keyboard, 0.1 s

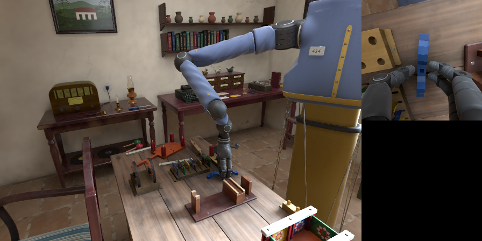R 193 652 961, 0 100 0, 16 0 -99, 33, tips 0 -28 177, 15 27 178, -15 27 178. Base. Camera 676, -1 34 94, 100 4 0

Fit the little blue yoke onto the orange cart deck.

> x5 thumb 0 4 0 index 0 -5 0 middle 0 -4 0
